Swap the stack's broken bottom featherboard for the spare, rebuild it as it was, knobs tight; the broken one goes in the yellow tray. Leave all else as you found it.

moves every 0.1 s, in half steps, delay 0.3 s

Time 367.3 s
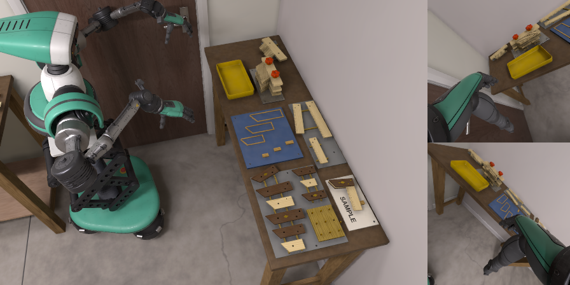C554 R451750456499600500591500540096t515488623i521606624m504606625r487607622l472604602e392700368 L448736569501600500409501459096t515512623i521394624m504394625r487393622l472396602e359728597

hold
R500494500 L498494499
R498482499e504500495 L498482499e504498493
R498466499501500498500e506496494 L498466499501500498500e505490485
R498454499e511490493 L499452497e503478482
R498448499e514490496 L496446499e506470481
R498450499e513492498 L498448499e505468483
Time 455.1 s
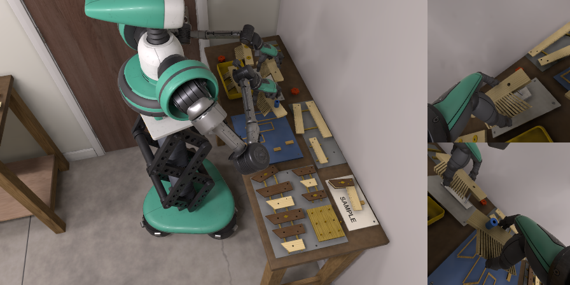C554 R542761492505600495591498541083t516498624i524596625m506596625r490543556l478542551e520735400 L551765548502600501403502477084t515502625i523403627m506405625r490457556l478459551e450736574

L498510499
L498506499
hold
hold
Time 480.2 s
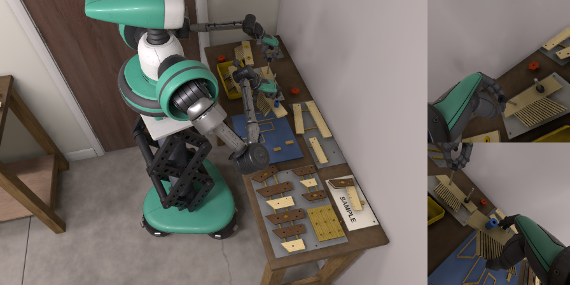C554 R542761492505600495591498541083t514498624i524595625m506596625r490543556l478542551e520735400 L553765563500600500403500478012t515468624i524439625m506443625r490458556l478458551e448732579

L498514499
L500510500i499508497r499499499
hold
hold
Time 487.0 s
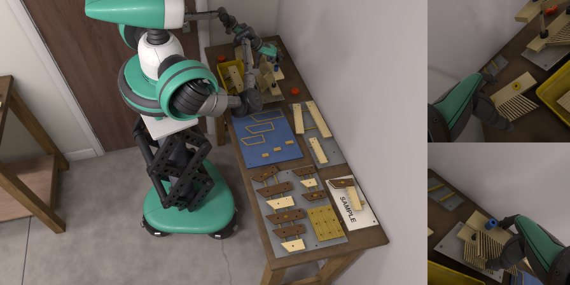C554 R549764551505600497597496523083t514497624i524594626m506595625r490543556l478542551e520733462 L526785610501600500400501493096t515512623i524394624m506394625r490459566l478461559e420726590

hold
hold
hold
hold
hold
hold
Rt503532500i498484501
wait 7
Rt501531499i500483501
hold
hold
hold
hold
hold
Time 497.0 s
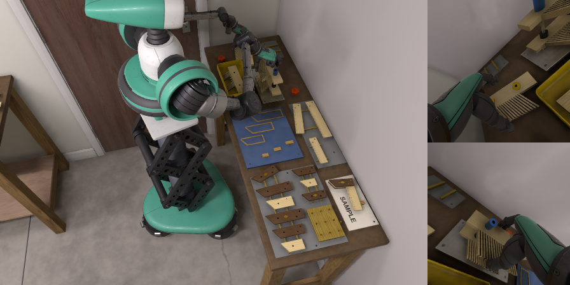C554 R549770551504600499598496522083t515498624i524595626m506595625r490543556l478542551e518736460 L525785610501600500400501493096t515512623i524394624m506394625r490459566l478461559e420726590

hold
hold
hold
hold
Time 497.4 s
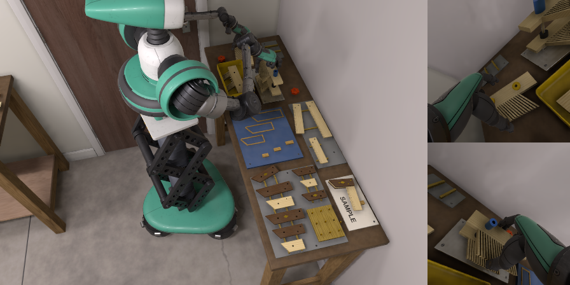C554 R549771551504600499598496521083t515498624i524595626m506595625r490543556l478542551e518736460 L525785610501600500400501493096t515512623i524394624m506394625r490459566l478461559e420726590

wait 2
R500520500
R500540500 L498498499
R499550497
R498546499
R500530500
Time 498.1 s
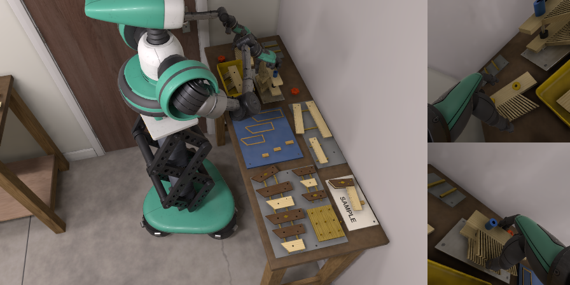C554 R549774551504600499598496521083t515498624i524595626m506595625r490543556l478542551e518736460 L525785610501600500400501493096t515512623i524394624m506394625r490459566l478461559e420726590

R500514500
hold
hold
R500500500
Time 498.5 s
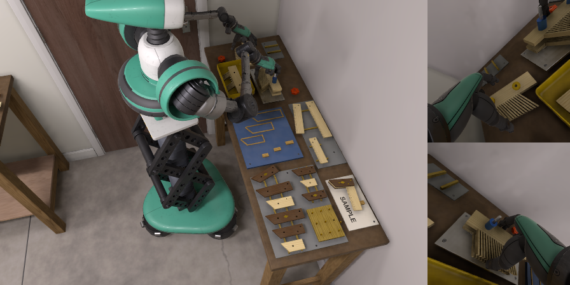C554 R549782551504600499598496521083t515498624i524595626m506595625r490543556l478542551e516739459 L525785610501600500400501493096t515512623i524394624m506394625r490459566l478461559e420726590

hold
Rt503531499i498484501
hold
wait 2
L500500500
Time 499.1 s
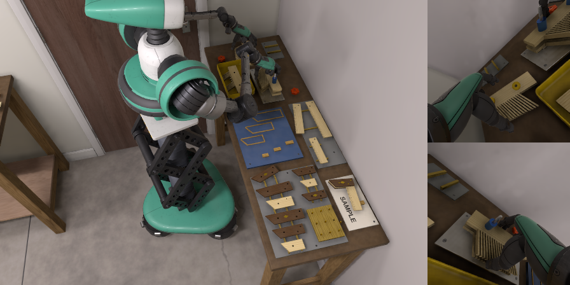C554 R549782551505600499598496521083t515498624i524595626m506595625r490543556l478542551e515739459 L525785610501600500400501493096t515512623i524394624m506394625r490459566l478461559e420726590

hold
Rt502527500i499486501m500488499
Rt501511501i500494501m500495500 L500512500
R501498498t500499500i500501500m500501500 L500528500
Rt500499500i500501500m500501500 L501536498
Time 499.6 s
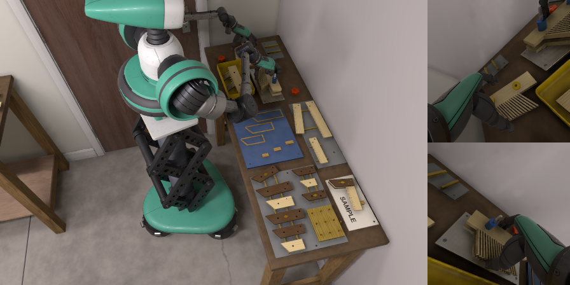C554 R549782551505600499598496521083t516498624i523595626m506595625r490543556l478542551e515739459 L525785610501600500400501493096t515512623i524394624m506394625r490459566l478461559e420726590

R500498500t500499500i500502500m500502500 L500532500
Rt500499500i500502500m500502500 L500520500
Rt500496500i500504500m500504500 L500510500
Rt500496500i500504500m500504500r500500503l500499501 L500504500
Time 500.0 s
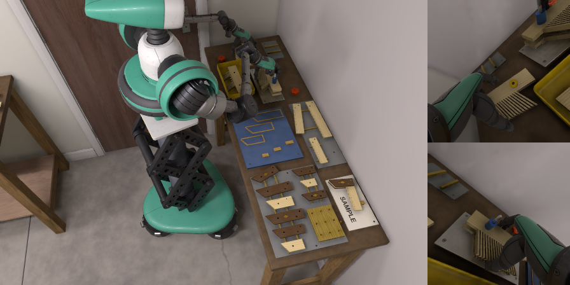C554 R549782551505600499598496521087t516495624i524597626m506597625r490543556l478542551e516739459 L525790610501600500400501493096t515512623i524394624m506394625r490459566l478461559e421727589

R500498500t500498500i500502500r500498506l501498505 L500502500
R500484500r500499504l500498504e509492497
R498464499r500498506l501498506
R497442489500498500500
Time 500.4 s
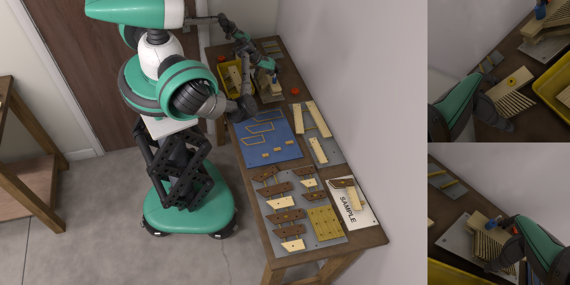C554 R549782551505600499598496521096t515491624i524602626m506601625r490543558l478541551e515739459 L525793610501600500400501493096t515512623i524394624m506394625r490459566l478461559e421729588

R494428477r500498503l501499504
R491424455499494502500r500500502
R487430433499492502500r500500502
R483456413499490502500r500500501
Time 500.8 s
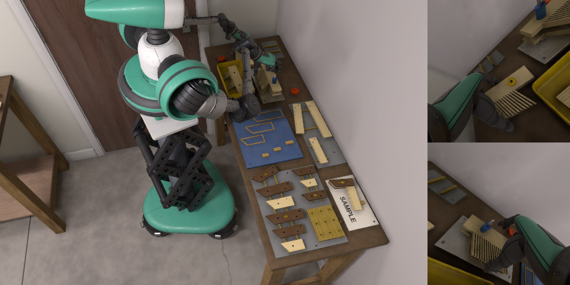C554 R549773550505600500597496522095t515492624i524601626m506602625r490541564l479539558e518737458 L525793610501600500400501493096t515512623i524394624m506394625r490459566l478461559e421729588

R480480402499488504500e516514407
R477496397498488506500e511512397
R477500397499488504500
R478500401499488504500
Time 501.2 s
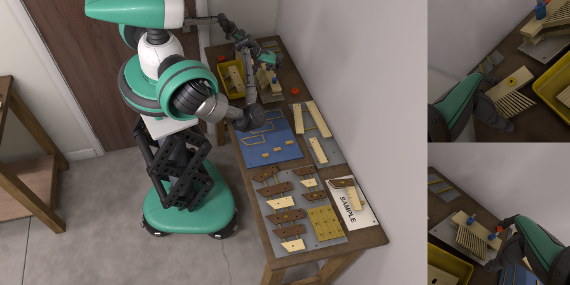C554 R546761535504600501596496528095t515492624i524601626m506602625r490540566l479539559e522738447 L525793610501600500400501493096t515512623i524394624m506394625r490459566l478461559e421729588

R480500408497488503500
R482500423497490503500
R485500439499492504500
R491500462
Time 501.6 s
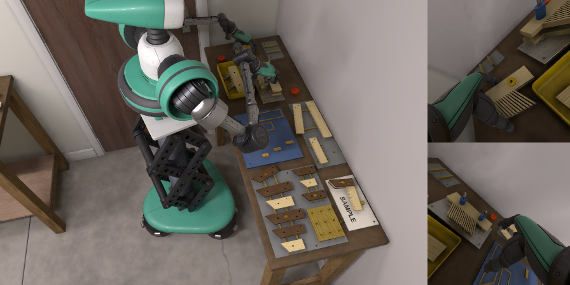C554 R542760514502600501593498536095t515492624i524601626m506602625r490540566l479539559e523741425 L525793610501600500400501493096t515512623i524394624m506394625r490459566l478461559e421729588

hold
hold
hold
hold
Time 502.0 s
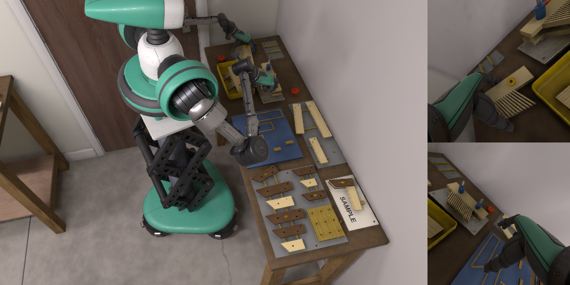C554 R539760503500600501591500541095t515492624i524601626m506602625r490540566l479539559e521739410 L525793610501600500400501493096t515512623i524394624m506394625r490459566l478461559e421729588

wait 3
Lt500492501i500507501m500503500
Lt500490501i500509501m500505500
Lt500490501i500508501m500505500
Lt500492500i500506500m500506500
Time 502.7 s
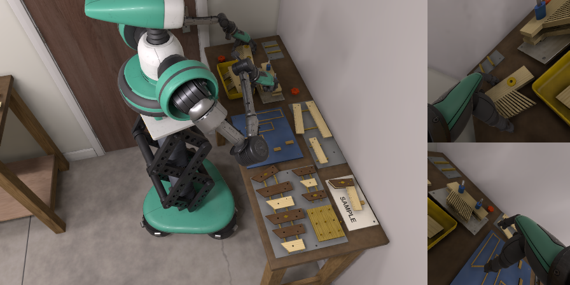C554 R539760503500600500591500540095t515492624i524601626m506602625r490540566l479539559e521739410 L525793610501600500400501493096t515512623i524394624m506394625r490459566l478461559e421729588

Lt500498500i500501500m500506500
Lm500506500
Lm500506501
Lt500490501i500506501m500503501
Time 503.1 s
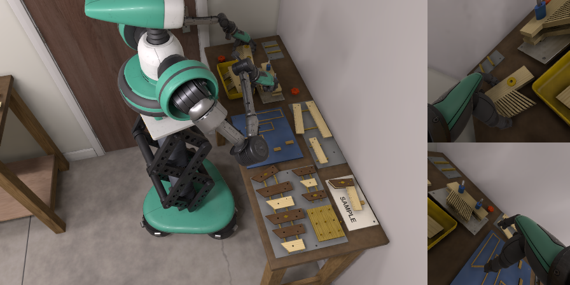C554 R539760503500600500591500540095t515492624i524601626m506602625r490540566l479539559e521739410 L525793610501600500400501493088t515503624i524402625m506398625r490459566l478461559e421729588

Lt500478501i499512502m500508501r500500497l501500498
Lt501467499i499517502m500513500
Lt501466498i499518501m500516499r500500497l501499497
Lt502467498r500500497
Ll501500498
Lr500500497l500500498
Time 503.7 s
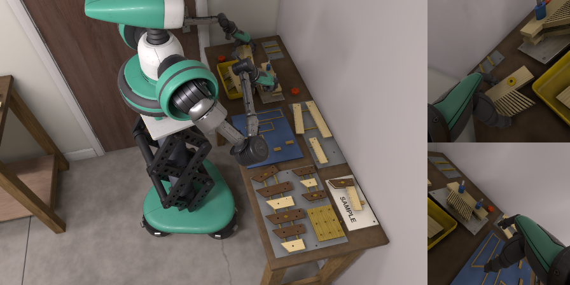C554 R539760503500600500591500540095t515492624i524601626m506602625r490540566l479539559e521739410 L525793610501600500400501493083t515500624i524402625m506402625r490459564l479461558e421729588

Ll500500498
Lr500499497l500500498
hold
Lr500499497l500499498
L500502500
hold
Lr500499498l500499499
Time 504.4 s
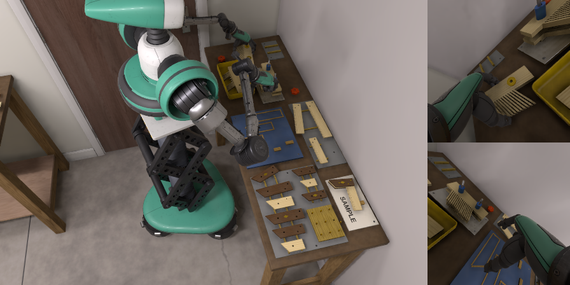C554 R539760503500600500591500540095t515492624i524601626m506602625r490540566l479539559e521739410 L525793610501600500400501493083t515500624i524403625m507402625r490459559l479460553e421728588

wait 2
L500486500
L500466500
L502442501
L501432498
L504426489500498500500
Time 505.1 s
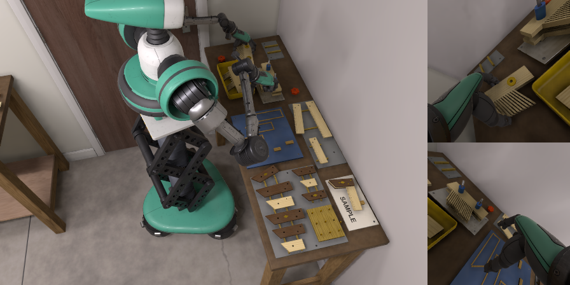C554 R539761503500600500591500540095t515492624i524601626m506602625r490540566l479539559e521739410 L525792610501600500400501493083t515500624i524403625m507402625r490458556l478458551e421728588

L510428474
L522434450500496500500
L531442426500496500500
L535452413500494500500
